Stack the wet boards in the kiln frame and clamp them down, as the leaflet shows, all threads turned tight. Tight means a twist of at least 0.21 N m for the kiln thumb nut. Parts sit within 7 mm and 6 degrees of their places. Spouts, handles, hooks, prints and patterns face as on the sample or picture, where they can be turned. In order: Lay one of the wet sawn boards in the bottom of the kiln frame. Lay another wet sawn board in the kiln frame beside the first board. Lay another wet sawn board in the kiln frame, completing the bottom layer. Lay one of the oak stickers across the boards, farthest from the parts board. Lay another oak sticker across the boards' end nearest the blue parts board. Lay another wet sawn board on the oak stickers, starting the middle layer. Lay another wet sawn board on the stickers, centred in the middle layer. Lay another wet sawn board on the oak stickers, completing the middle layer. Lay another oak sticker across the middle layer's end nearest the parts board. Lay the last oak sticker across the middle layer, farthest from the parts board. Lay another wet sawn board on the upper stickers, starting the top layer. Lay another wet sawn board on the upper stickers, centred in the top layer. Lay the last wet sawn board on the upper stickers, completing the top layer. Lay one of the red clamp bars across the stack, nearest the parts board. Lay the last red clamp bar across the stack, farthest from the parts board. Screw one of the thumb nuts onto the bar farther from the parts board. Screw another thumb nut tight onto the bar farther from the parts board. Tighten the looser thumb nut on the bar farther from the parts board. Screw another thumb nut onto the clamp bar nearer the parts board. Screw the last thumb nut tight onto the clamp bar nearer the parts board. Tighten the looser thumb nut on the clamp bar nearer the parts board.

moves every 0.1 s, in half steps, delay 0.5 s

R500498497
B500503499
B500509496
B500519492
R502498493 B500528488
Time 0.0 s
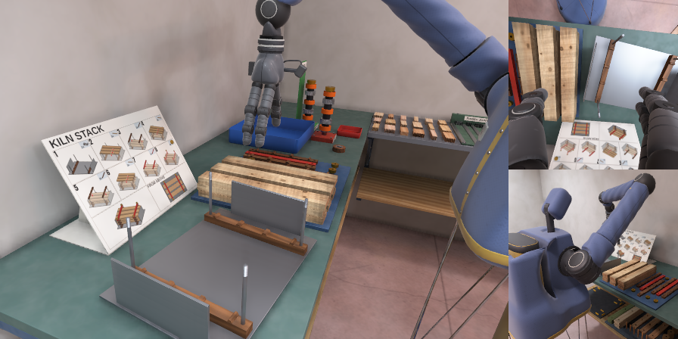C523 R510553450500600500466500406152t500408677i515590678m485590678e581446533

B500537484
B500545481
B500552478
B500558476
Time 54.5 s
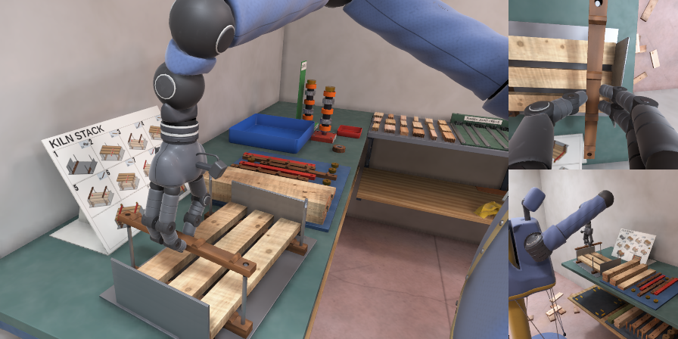C523 R470583377498600497451497413018t500478676i515519678m485519677e544469457

R500530497e490518498
R500546497e486526499
R502556496
R502560499
R502562499
R503556497
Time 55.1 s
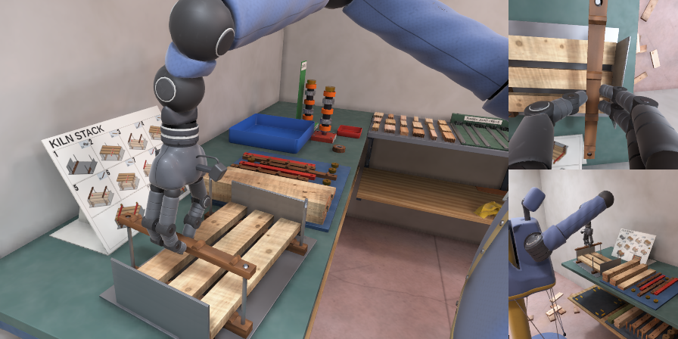C523 R470586377498600497451497413018t500478676i515519678m485519677e543471457

R502542496
R500528497t500515494i500487495m500487495e492516497
R502514499t500505499i500496499m500496499
R503504497t500499500i500501500m500501500
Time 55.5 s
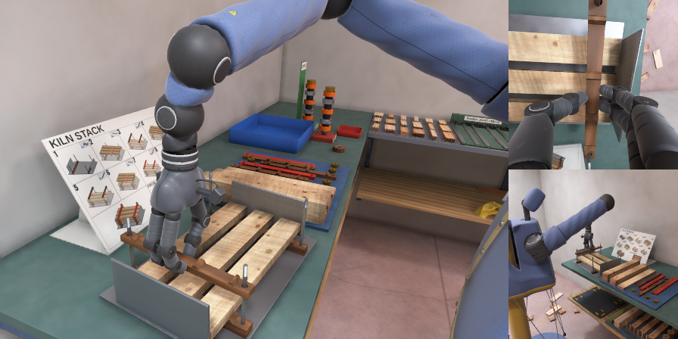C523 R470599377498600497451497413018t500478676i515519678m485519677e540479458

Rt500498500i500502500m500502500
Rt500498500i500502500m500502500
hold
Rt500499500
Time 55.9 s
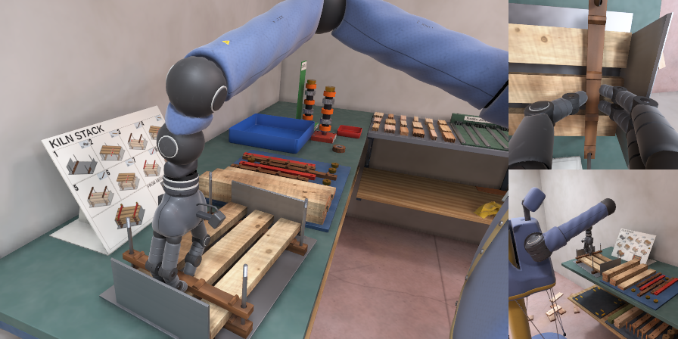C523 R470607377498600497451497413018t500478676i515519678m485519677e538483457

R500496497
Rt500498500
Rt500499500
R502498499t500501500i500502500m500501500
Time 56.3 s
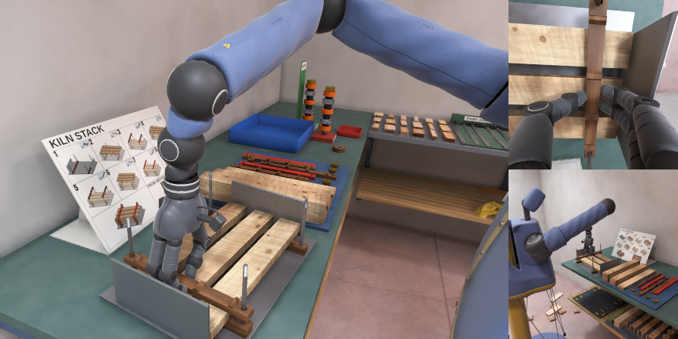C523 R470607377498600497451497413023t500476676i515522678m485522678e538483457

Rt500501500
R502494499t500500501m500502500
R502490499
R504478502t500499500
R508466509
R516460528502498499500
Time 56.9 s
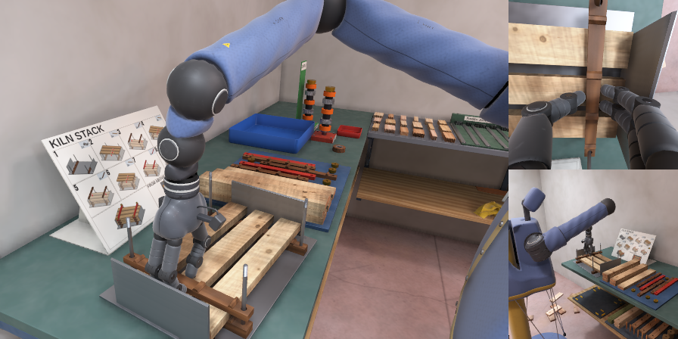C523 R470607377498600497451497413024t500476676i515523678m485523678e538483458

R528460547t500504500i500497500m500496500
R540466568t500505499i500495499m500496499e549476560
R549474582t500502500i500497500m500497500e560480573
R553480589500498500500t500505498i500494498m500496498e565484576
